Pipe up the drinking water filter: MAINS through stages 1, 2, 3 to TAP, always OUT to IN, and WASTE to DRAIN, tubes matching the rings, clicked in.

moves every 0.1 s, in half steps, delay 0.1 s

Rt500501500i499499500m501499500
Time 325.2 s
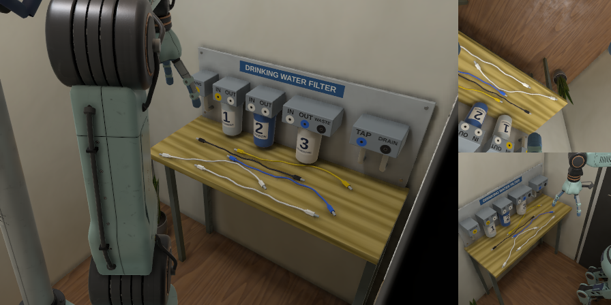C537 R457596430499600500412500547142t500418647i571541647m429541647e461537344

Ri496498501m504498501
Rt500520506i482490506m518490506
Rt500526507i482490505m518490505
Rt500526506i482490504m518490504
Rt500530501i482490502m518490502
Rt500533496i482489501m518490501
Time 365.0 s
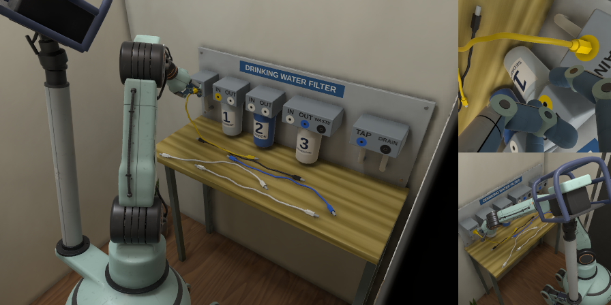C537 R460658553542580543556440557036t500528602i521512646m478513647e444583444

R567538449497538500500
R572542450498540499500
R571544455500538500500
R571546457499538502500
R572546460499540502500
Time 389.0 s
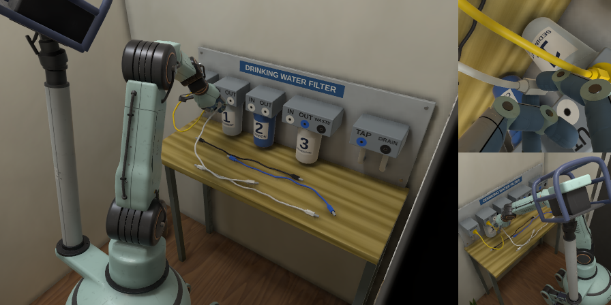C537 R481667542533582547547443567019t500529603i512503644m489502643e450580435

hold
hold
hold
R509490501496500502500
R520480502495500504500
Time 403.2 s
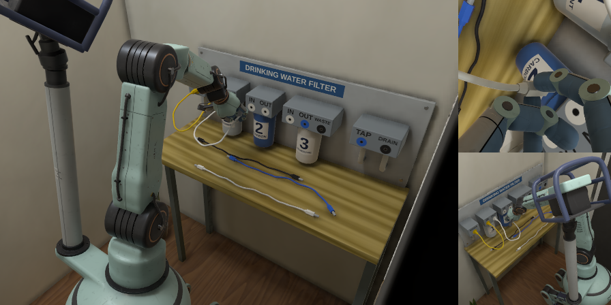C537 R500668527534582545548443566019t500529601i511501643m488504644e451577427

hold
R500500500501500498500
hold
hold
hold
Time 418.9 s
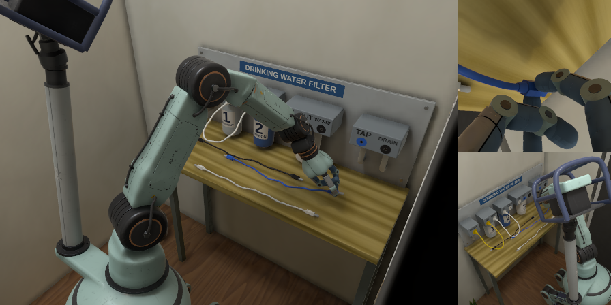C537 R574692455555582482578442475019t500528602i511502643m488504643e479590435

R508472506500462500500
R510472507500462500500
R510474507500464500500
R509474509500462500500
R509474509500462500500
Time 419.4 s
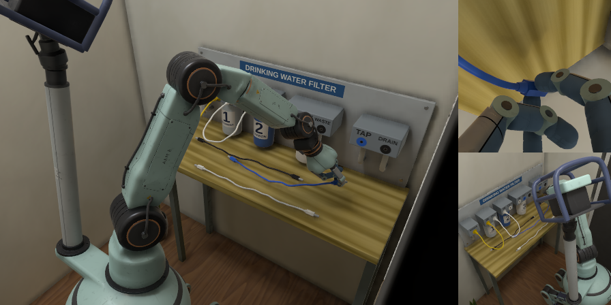C537 R577684458558582502582442503019t500528602i511502643m488504643e475585430

R511472508500462500500
R511472508500462500500
R511474508500460500500
R512474511499460502500
R512474511499462502500
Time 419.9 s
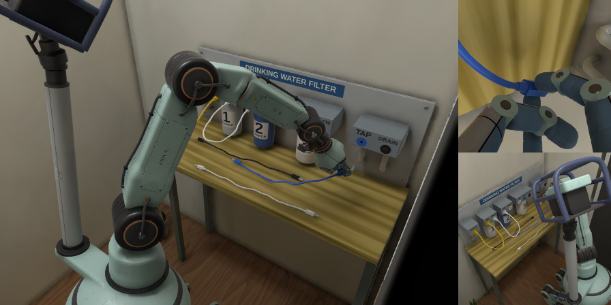C537 R579677461553582523575443532019t500528602i511502643m488504643e474584426

R512474514500462500500
R514472515501460498500
R516476516500460500500
R516480516500462500500
R515484518500466500500
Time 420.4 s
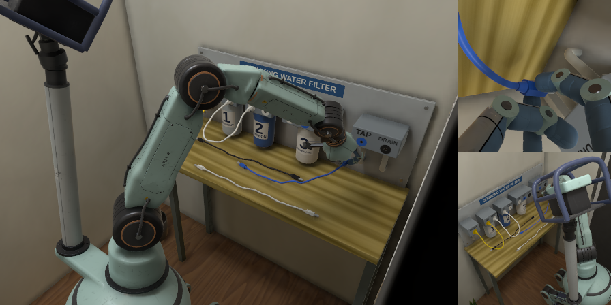C537 R583670465541582540559443557019t500528602i511502643m488504643e478585424

R514488515500472500500
R511492512500482500500
R507496507500488500500
R502498504
hold
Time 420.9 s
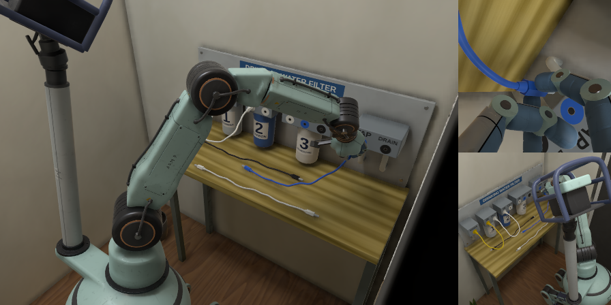C537 R586667469532582547546443567019t500528602i511502643m488504643e484589424

R500500500
hold
hold
hold
hold
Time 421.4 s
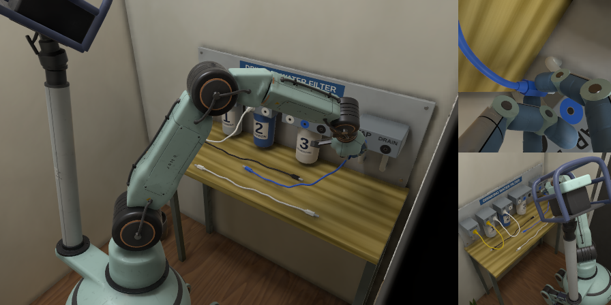C537 R586667469532582548546442567019t500528602i511502643m488504643e485589424

hold
hold
hold
hold
hold
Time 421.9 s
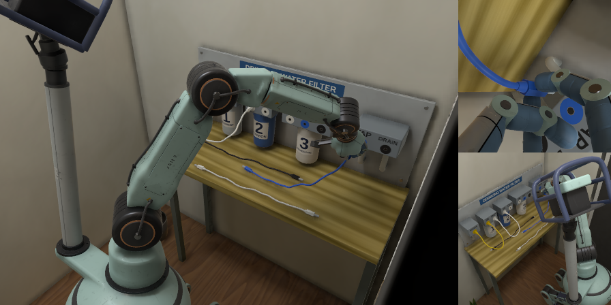C537 R586667469532582548546442567019t500528602i511502643m488504643e485589424

R508490503496500502500
R518478505491498506500
R523474506490498508500
R520476507490498508500
R517482507492498504500
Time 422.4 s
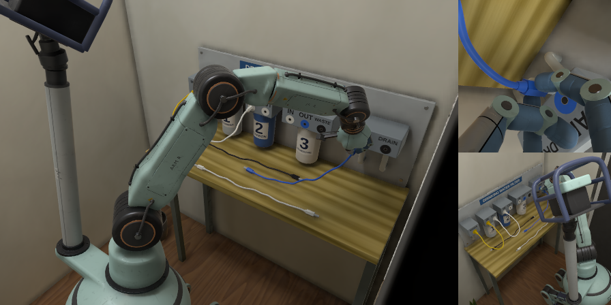C537 R589663470528586543548449571019t500528602i511502643m488504643e488591425

R516488509495500504500
R514494512
R510498514
R508498513
R508500513
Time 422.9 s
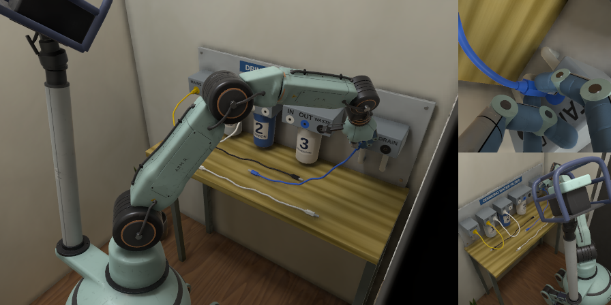C537 R592661473526588540549453573019t500528602i511502643m488504643e493595426

hold
R502500504
hold
hold
hold
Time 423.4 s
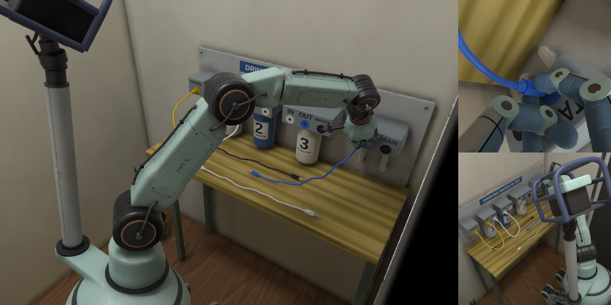C537 R593661474526588540549453573019t500528602i511501642m488502643e494597427

R504500505
R506500509
R508500510
R508498510
R504500508
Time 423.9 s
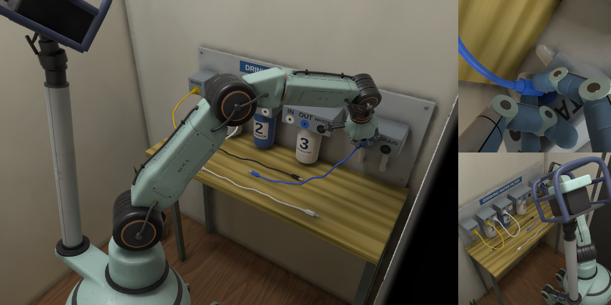C537 R594661475526588540549453573018t500528602i511500642m488500643e495598427

R502500504
hold
hold
Rt500500498i507504499m493504499
Rt500500499
Ri507504499m493504499
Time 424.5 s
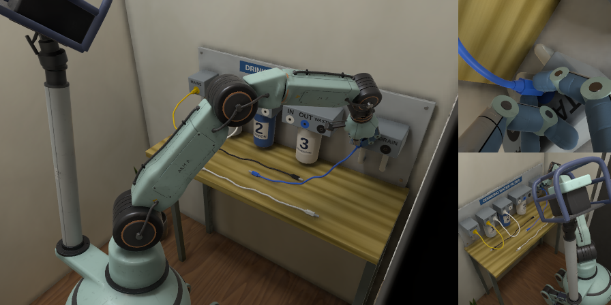C537 R595660476526588540549452573021t500528601i513501641m486502641e495598428

Rt500500501i507506502m493506502
Rt500500501i503505503m495509504
Rt500500501i500503503m497510505
Rm500511504
R502500501498498499500m502512504
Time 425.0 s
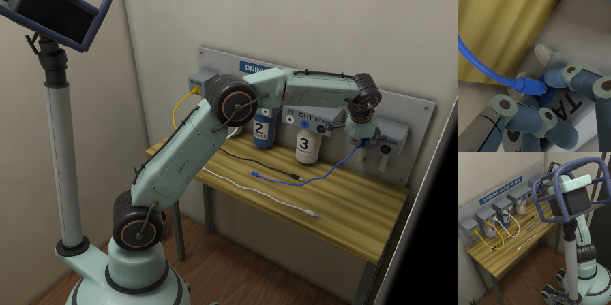C537 R594661476526588540549452573031t500528602i520508644m480506644e495598428

Rm502512503
Rm502511502
Rm503509500
Rm503508498
R499500504501498498500m502507497
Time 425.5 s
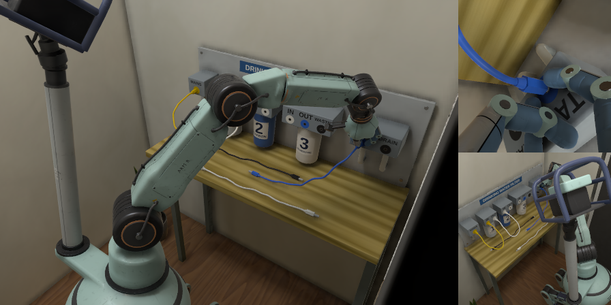C537 R595661475526588539549453573030t500528602i519507644m481509646e495598428

R490502493508500496500m500506497
R482504477514500490500m499505498
R477504469515500489500m498499500
R480504469512502489500i499501502m500496503
R488504482i498502502m503496502
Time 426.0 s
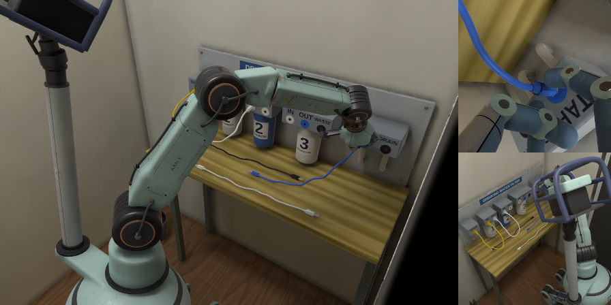C537 R591661471533581548546442567031t500528602i519507644m481512643e489592425

Rm503497502
R500502500500500500500i498501501m501499502
Rm500500502
hold
Ri493496501m507496501
hold
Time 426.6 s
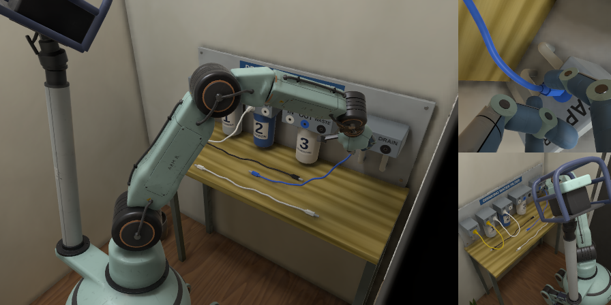C537 R590662469534580549545440566029t500528602i517510646m483509647e486590423

Ri492496500m508496500
Ri494497499m506497499
Ri494497499m505497499
Ri492496497m508496497
Ri489495495m511495495
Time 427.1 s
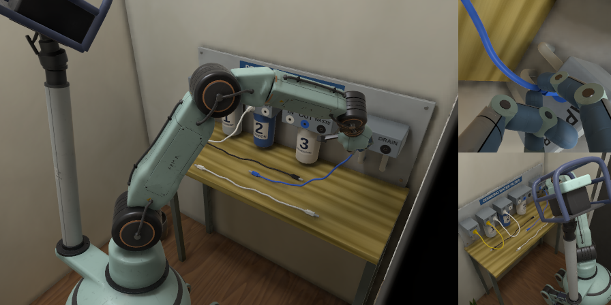C537 R590662469534580549545440566018t500528602i510505648m490505648e486590423

Rt500500498i487494493m514495493
Ri485494492m516495492
Ri484495491m518496491
Ri483496491
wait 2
R504496505
R508494513
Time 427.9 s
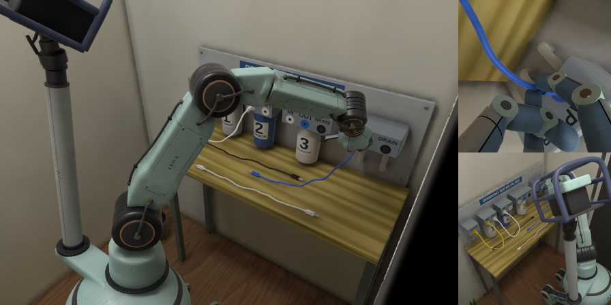C537 R590662470534580549545440566016t500528600i509504648m491504648e486590423

R510494517
R512496518
R512498518i495509500m504509500
R512498518t500499499i495513500m503514500
R512498518i497514501m501515501
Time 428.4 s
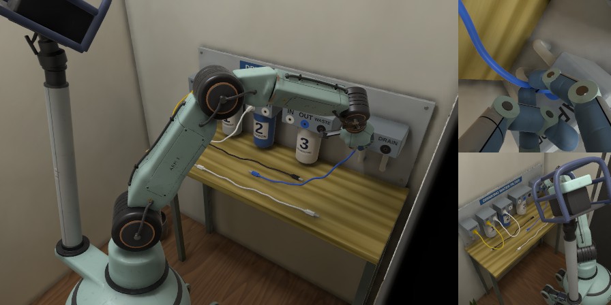C537 R592660472534580549546441566016t500528600i510496646m491496646e488591424

Ri497514501m502514501
R502500504t500500501i497514503m503514503
R493502493i498514504m504513503
R489504488
R492504487t500501502i496501499m506500499
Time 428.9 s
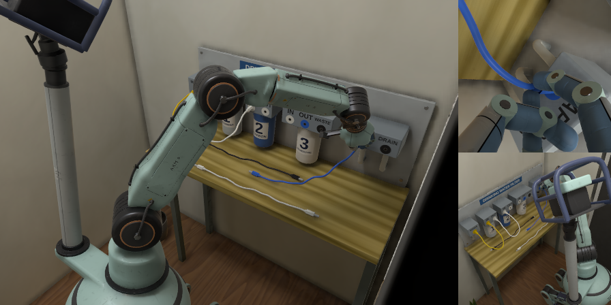C537 R592661472534580549546441566017t500528600i510503647m489504648e488591424

R496502492i494496496m510495495
Ri492491493m512491493
Rt500500498i490489492m511493494
R497500498i489488491m511493494
Ri487489491m511494494
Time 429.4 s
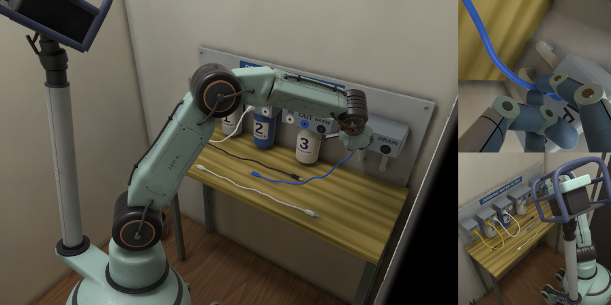C537 R591661470534580549545440566017t500528602i509505647m491505648e487590424

Ri508503500m493505500
Ri507504500
R498500496t500500501i507505499m494506499
Rt500500502i508506501m492505500
Rt500500502i507506501
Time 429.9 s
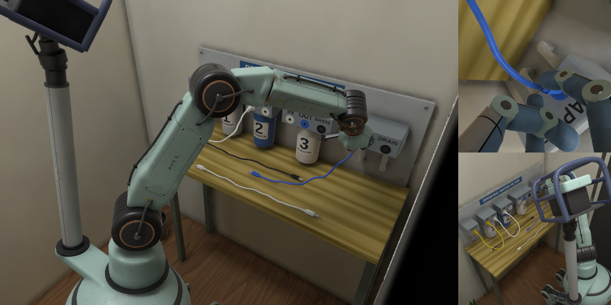C537 R590661470534580549545440566026t500528600i515507646m485510647e486590423

Rm495502500
hold
hold
hold
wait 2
R482486490
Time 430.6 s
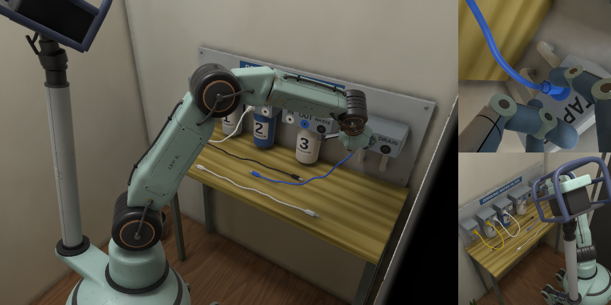C537 R590661470534580549545440566035t500528602i521512647m479513647e486590424

R462474485500496500500
R440480492500482500500
R427498503499468502500
R426512512499464502500
R427522520499462502500
